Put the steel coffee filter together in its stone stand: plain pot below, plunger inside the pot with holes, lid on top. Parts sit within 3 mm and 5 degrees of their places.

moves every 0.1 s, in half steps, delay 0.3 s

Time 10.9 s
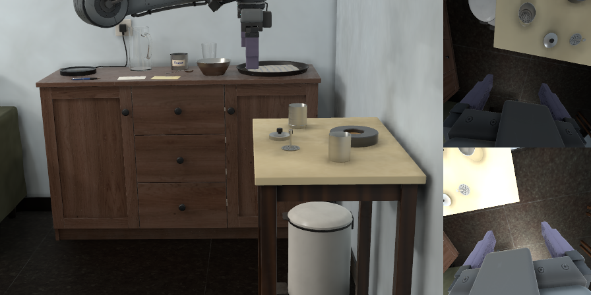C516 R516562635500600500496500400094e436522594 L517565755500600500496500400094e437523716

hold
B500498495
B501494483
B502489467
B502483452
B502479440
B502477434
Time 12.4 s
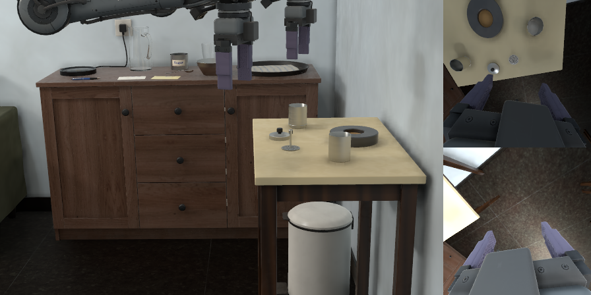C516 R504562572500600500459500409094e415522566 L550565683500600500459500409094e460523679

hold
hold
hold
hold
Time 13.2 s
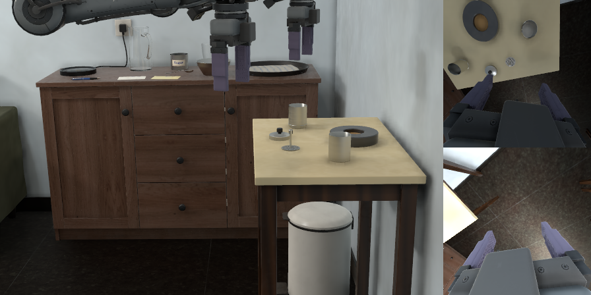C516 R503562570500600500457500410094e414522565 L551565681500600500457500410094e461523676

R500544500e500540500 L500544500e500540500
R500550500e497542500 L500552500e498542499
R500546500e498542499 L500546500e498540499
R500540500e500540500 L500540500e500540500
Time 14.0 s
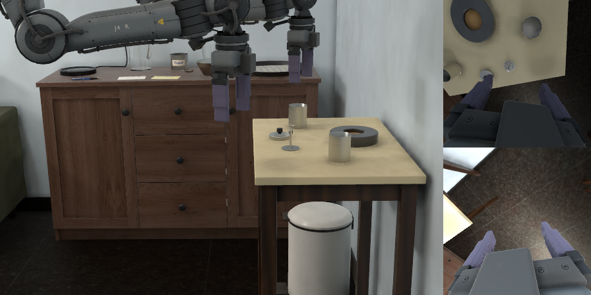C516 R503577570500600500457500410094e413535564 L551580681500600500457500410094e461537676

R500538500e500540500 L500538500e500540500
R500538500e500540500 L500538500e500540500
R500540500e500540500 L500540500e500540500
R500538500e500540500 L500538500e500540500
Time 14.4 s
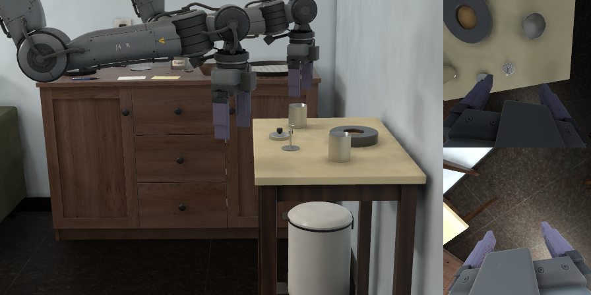C516 R503586570500600500457500410094e413544565 L551589681500600500457500410094e461545676

R500532500e502540501 L500532500e500540500
R500518500e503532500 L500518500e502532501
hold
hold
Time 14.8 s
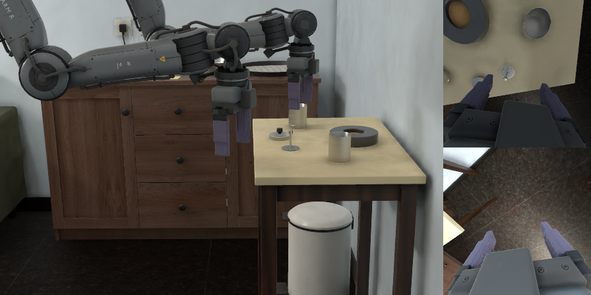C516 R503596570500600500457500410094e413553565 L551598681500600500457500410094e461554676

hold
hold
hold
R500502500 L511502493498498496492
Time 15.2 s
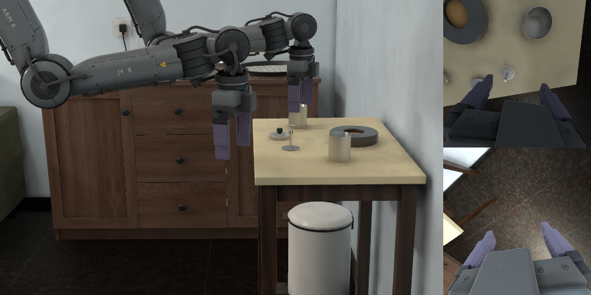C516 R503597570500600500457500410094e414557564 L551599681500600500457500410094e461558676

L523502485496494489500
L538500474494488482500
L550498466492486478500
L560498459492484472500
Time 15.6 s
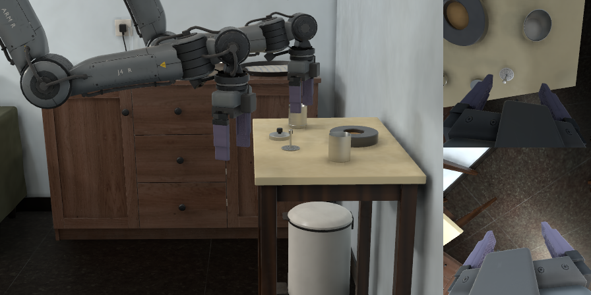C516 R503597570500600500457500410094e414557564 L553600680502600499458500409094e462558676

L566498456492482469500
L563498456490482471500
L559502461491482474500
L550516469494486476500
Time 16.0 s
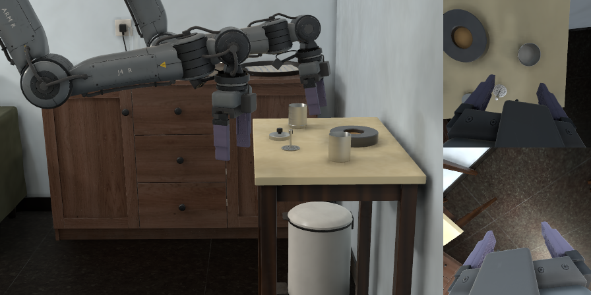C516 R503597570500600500457500410094e414557564 L564600672521598495469501405086e463558671

L536530476497490482500
L519536487498494490500
L507532495
L503518500
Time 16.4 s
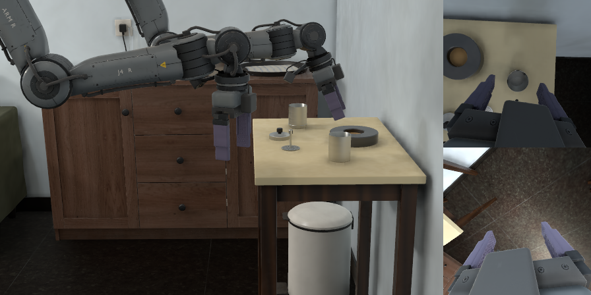C516 R503597570500600500457500410094e414557564 L575601665537592493480500402086e464557664

hold
hold
hold
L500514500
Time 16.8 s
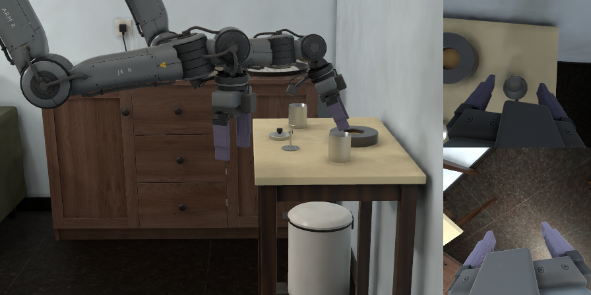C516 R503597570500600500457500410094e414557564 L578607663542591493483500402086e465556662

L500532500498500499490
L498548499
L498554499
L500548500
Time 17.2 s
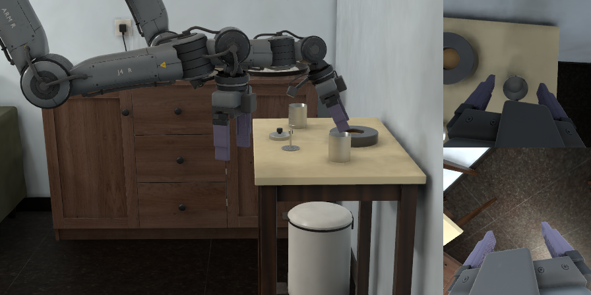C516 R503597570500600500457500410094e414557564 L578609663542591493483500402086e465556662

L500532500
L500516500
hold
hold
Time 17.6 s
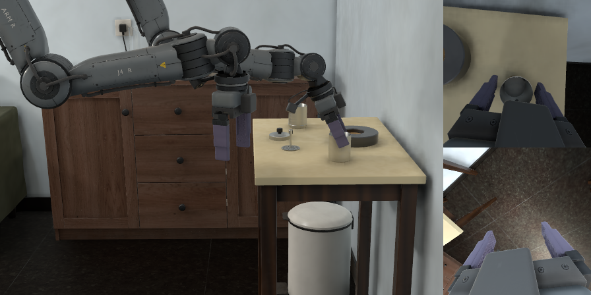C516 R503597570500600500457500410094e414557564 L578620663542590492483500402076e465556661

L499500502502500501469
hold
L500502500500500500500
hold
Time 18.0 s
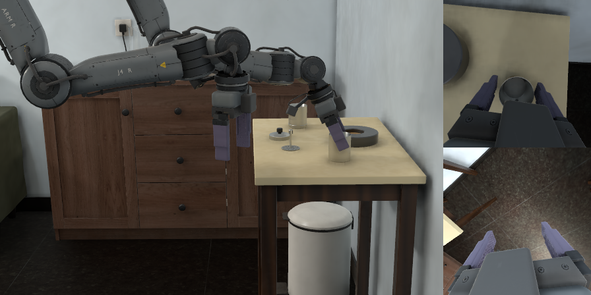C516 R503597570500600500457500410094e414557564 L578621663542590492483500402076e466556661

hold
hold
hold
hold
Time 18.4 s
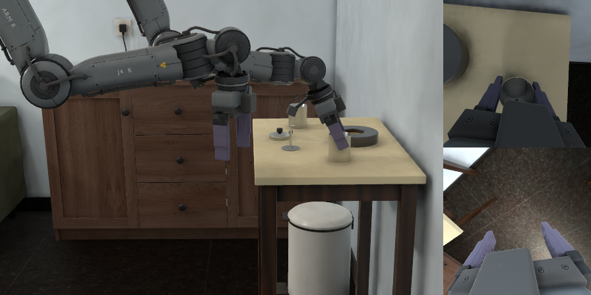C516 R503597570500600500457500410094e414557564 L578621663542590493483500402058e466556661

L500482500
L502464504
L510452522500496500500
L518452544500492500500
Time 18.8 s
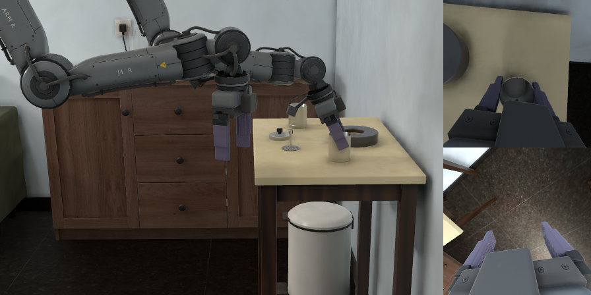C516 R503597570500600500457500410094e414557564 L578621663542591493483500402057e466556661

L529464571500490500500
L538478592500488500500
L543484601500486500500
L544484603500484500500
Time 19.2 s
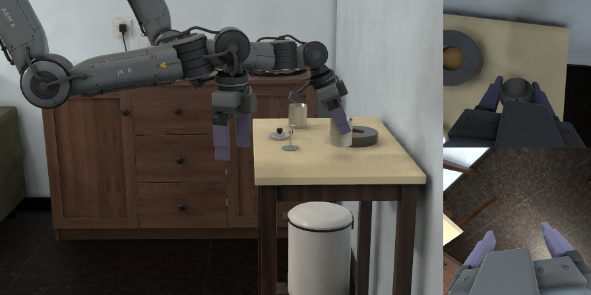C516 R503597570500600500457500410094e414557564 L580612668542591494486500401057e467556663

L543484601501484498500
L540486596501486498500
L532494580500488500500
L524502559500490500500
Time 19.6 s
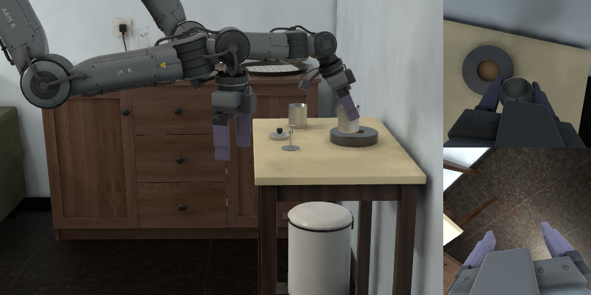C516 R503597570500600500457500410094e414557565 L589608689542591498496500400057e477551670

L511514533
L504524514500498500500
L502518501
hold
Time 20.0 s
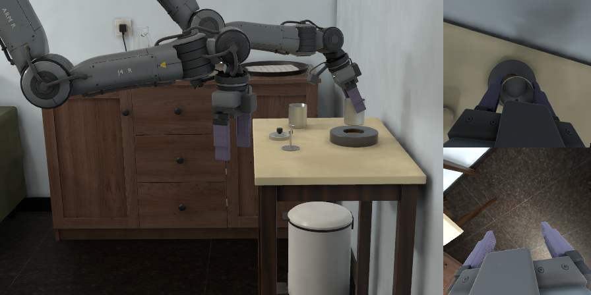C516 R503597571500600500457500410094e413557564 L596607707543590502506500400056e487545678

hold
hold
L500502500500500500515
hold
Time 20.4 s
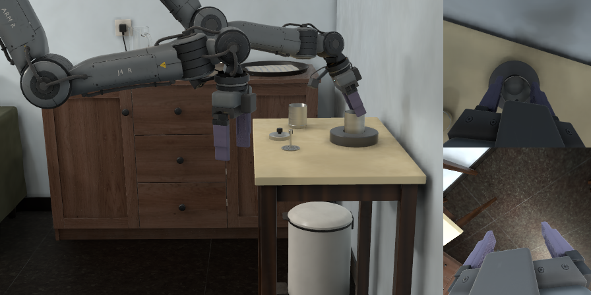C516 R503597570500600500457500410094e414557564 L597610708543590503506500400056e488543680

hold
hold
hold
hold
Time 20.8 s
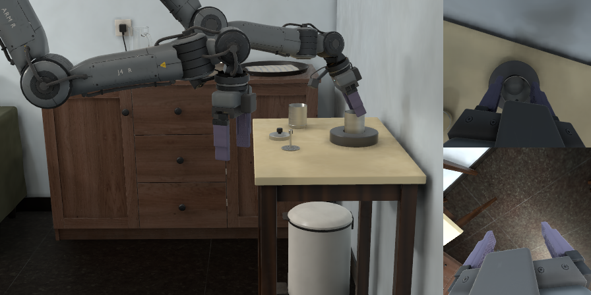C516 R503597570500600500457500410094e414557564 L597610708543590502506500400056e488543680

L500496500
L500480500
L497464503500500500515
L491446511
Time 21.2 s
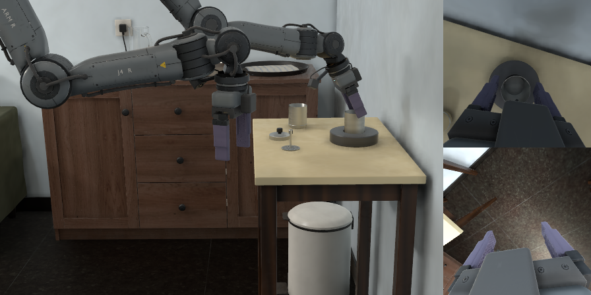C516 R503597570500600500457500410094e414557564 L597610708543590502506500400071e488543680

L481438523500500503500
L463456544500500506500
L447480566499500507500
L436500577498500509500
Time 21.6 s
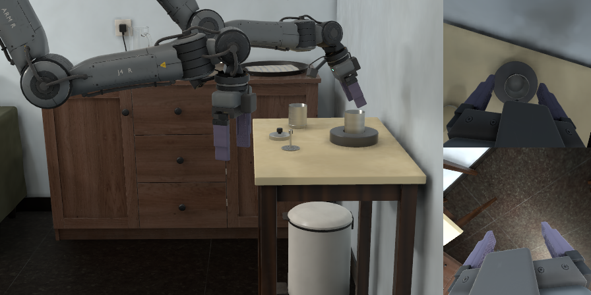C516 R503597570500600500457500410094e414557564 L596603709543590503506500400086e487545679

L430510583499500510500
L428516586501500508500
L428516586501500508500
L428516586499500510500
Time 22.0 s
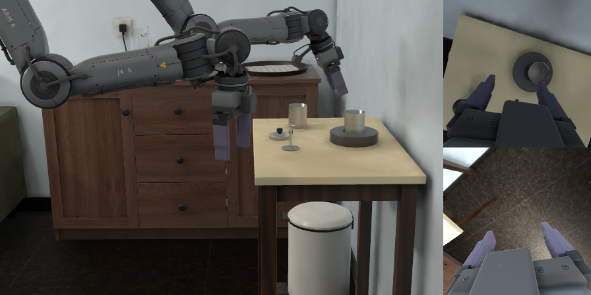C516 R503597570500600500457500410094e414557565 L583597724537593502506500400086e482548683

L433516582499500510500
L445520569499500507500
L458526551500500506500
L474530528
